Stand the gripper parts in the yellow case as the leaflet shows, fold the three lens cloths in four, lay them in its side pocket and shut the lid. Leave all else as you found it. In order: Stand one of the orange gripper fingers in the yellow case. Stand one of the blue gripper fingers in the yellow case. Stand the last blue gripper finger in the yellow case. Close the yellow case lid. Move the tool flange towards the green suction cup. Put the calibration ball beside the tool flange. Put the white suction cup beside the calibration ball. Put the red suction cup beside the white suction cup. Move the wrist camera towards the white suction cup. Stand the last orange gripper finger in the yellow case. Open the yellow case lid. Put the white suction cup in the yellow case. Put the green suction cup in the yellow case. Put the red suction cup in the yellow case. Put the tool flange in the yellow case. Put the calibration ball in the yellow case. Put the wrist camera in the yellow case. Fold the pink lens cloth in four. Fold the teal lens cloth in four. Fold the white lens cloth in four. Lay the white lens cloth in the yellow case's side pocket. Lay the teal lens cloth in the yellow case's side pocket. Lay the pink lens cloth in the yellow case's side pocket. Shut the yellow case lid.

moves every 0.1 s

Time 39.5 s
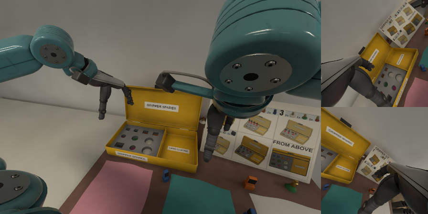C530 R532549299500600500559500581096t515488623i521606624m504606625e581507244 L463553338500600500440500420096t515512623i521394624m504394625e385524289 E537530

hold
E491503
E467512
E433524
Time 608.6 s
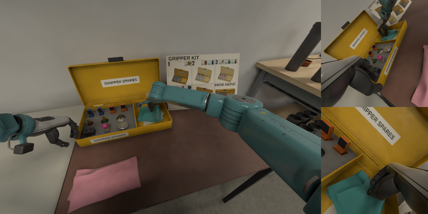C541 R486615377498600508475491596011t515534625i521560625m504560625e557561313 L418594312500600500475500403021t515471624i521435626m504436625e370539229 E486541

R500506500
R500506500
R500500500t501499499
hold
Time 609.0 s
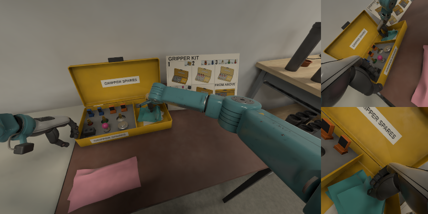C541 R486615377498600508475491596011t515534624i521560625m504560625e556562313 L418594312500600500475500403021t515471624i521435626m504436625e370539229 E486541

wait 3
Rt500500501
Ri500499500m500499500
Rt501505499i500496499m500497499
Rt501510497i500493498m500495498
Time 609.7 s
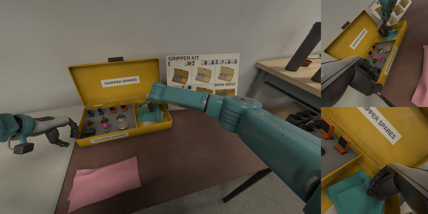C541 R486615377498600508475491596010t515534624i521559625m504559625e557562313 L418594312500600500475500403021t515471624i521435626m504436625e370539229 E486541

Rt501506498i500496499m500497499
Rt500501500i500499500
Rt499497501i500501501
Rt499497501i500502501m500500501
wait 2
R500496500
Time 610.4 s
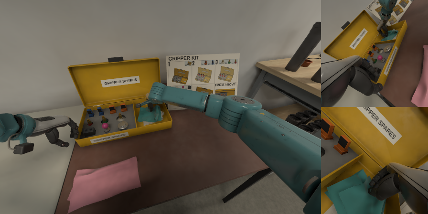C541 R486615377498600508475491596004t515538623i521557625m504557625e557562313 L418594312500600500475500403021t515471624i521435626m504436625e370539229 E486541

R500491500t500498501
R500486500
R500484500t500497501i500503500m500504500
R501484499499500500500
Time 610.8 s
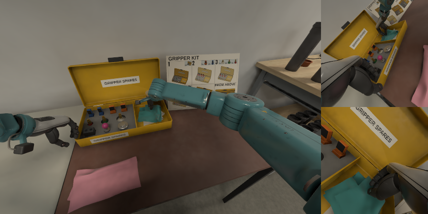C541 R486610377497600508475491596007t515535624i521558625m504557625e557560313 L418594312500600500475500403021t515471624i521435626m504436625e370539229 E486541

R503484498t500498500
R507486497499500499500
R511489496499500499500
R512492495
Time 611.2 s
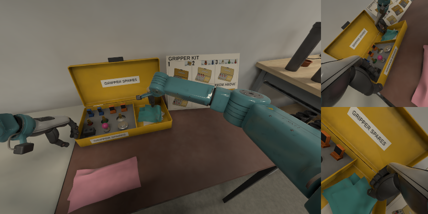C541 R489604376498600507475493596012t515534624i521560625m504560625e561557314 L418594312500600500475500403021t515471624i521435626m504436625e370539229 E486541

R511494495499500500500
R509496496
R507497497
R503499498499500500500
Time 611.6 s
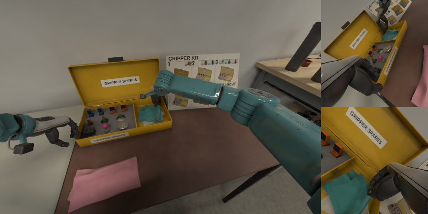C541 R493602374498600506474493596012t515533624i521560625m504560625e566556314 L418594312500600500475500403021t515471624i521435626m504436625e370539229 E486541

R501500500
hold
hold
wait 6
R501502500
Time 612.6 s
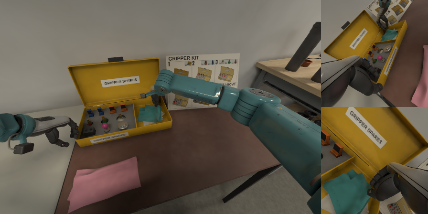C541 R493602374498600505475494597012t515533624i521560625m504560625e566556314 L418594312500600500475500403021t515471624i521435626m504436625e370539229 E486541

R501504500
R501506500
R501506500
R501506500
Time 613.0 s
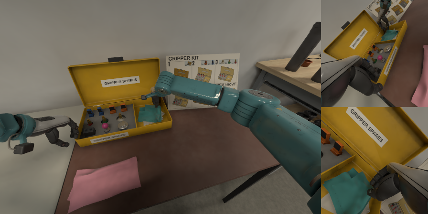C541 R493604374498600505474494597012t515533624i521560625m504560625e566557313 L418594312500600500475500403021t515471624i521435626m504436625e370539229 E486541

R501506500500500499500
R501506500
R501505500
R501505501
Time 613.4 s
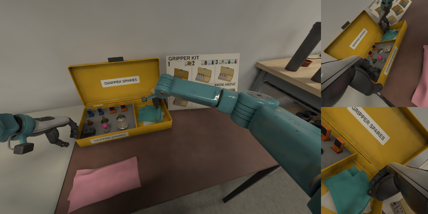C541 R494607374499600505474495597012t515533624i521560625m504560625e566558313 L418594312500600500475500403021t515471624i521435626m504436625e370539229 E486541

R501505501
R500506500
R501506500e500499500
R501506501
